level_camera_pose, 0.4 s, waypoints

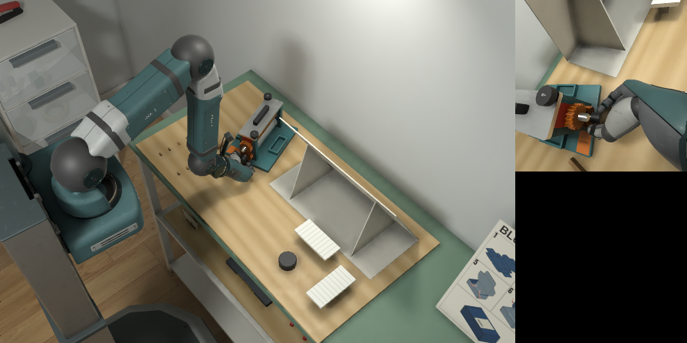R -77 1419 1168, 7 49 87, 68 62 -40, 17, tips 15 24 124, 15 69 125, 7 44 68. Base. Camera 1467, -2 78 62, 100 2 0
R481855542507549587568562460017t500500500i500500500m500500500 B500500500

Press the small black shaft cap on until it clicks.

R480854541507549587568562460011t500505500i500496500m500500505
